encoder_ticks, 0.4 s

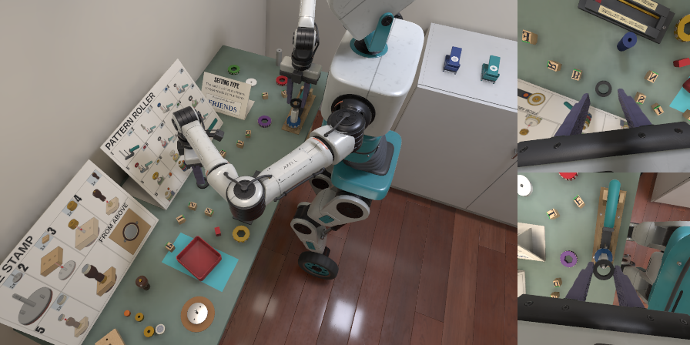R joints 117 16 -104 129 -73 69 16, 259 -32 953, 0 0 -100, -100 -2 0, 42. L joints 82 63 -84 100 -93 89 -113, 457 347 893, -1 -1 -100, -51 86 0, 60. Torso joints 355. Base. Camera 25 859 1859, 22 -51 -83, -92 -40 0
3377,2232,860,3521,1214,2835,2225,42,2977,2770,1090,3182,987,3062,762,60,355,0,0,2048

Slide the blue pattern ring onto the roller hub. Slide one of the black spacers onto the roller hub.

3378,2232,861,3521,1216,2836,2224,32,2956,2768,1066,3180,964,3019,762,60,355,0,0,2048
